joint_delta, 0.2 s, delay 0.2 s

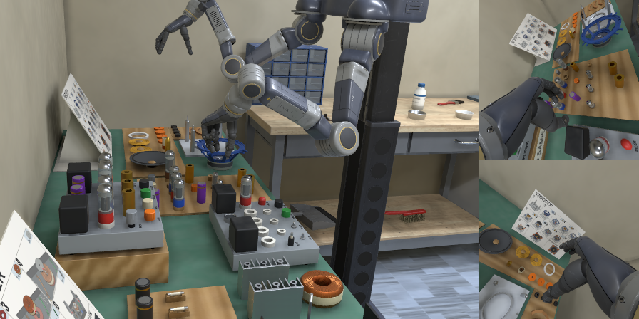R joints 11 63 23 89 -4 -115 -32, 541 -376 375, 0 0 -100, 100 0 0, 96, tips 15 -12 123, 21 106 124, 4 106 125, -13 107 122, -28 104 102. L joints 47 37 -35 88 57 -99 -54, 490 253 187, -1 0 -100, -51 86 0, 36, tips 15 -21 125, 24 -72 125, 6 -72 125, -10 -41 65, -22 -40 58. Torso joints 694. Base. Camera 774 1480 595, -25 -91 -33, -97 25 6

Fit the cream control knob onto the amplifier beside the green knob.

R500500500500500499500500t500500500 L359529490440409640677500t500500500i500500500m500500500r500500501l500500501 B500500500
